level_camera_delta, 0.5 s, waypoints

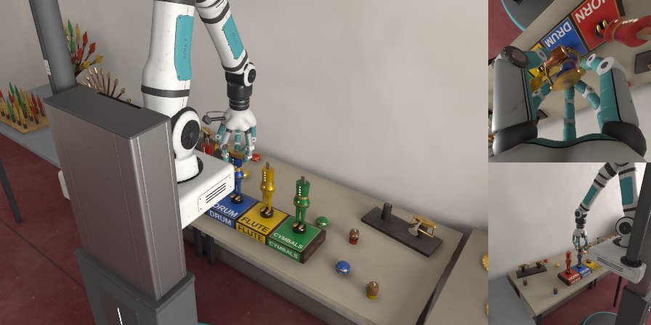R -23 684 1149, -4 100 -3, 59 5 81, 42, tips 0 -59 147, 39 -12 150, 10 11 145, -8 11 146, -40 -13 149. Base. Camera 905, 0 53 85, 100 0 0

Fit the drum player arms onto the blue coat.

R500501500500500500502t500487500i509497500m493497500r501500502l493498500 B500500500
